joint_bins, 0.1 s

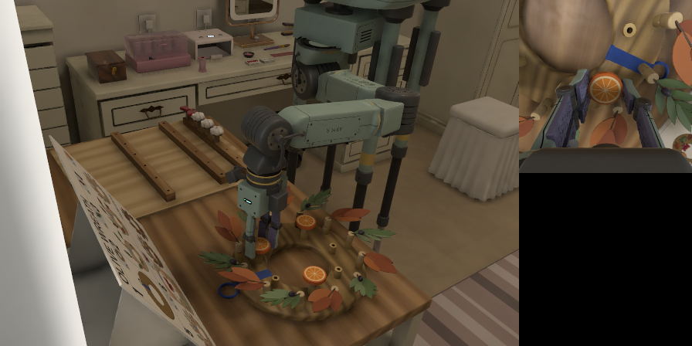R joints -69 99 84 84 82 96 72, 740 260 67, 1 1 -100, 100 5 1, 41. Torso joints 589. Base. Camera 1293 723 672, -65 -55 -52, -67 74 5

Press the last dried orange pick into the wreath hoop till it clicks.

128 128 128 128 128 128 128 68 128 128 128 128
